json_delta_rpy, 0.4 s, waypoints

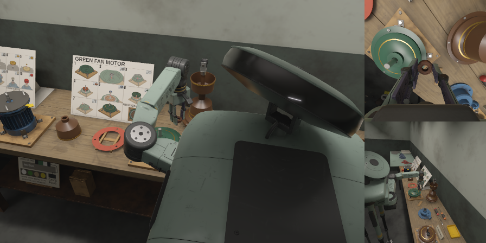R 623 313 155, 0 1 -100, 74 -67 0, 33. Base. Camera -292 103 934, 74 16 -65, 21 -98 1

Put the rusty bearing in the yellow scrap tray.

{"arm": {"position": {"x": -14.5, "y": -148.2, "z": -0.3}, "rotation": {"roll": -0.3, "pitch": 0.5, "yaw": -14.5}, "grip": 0.00}, "base": {"forward": -0.1, "left": 0.1, "turn_left": 0.0}}
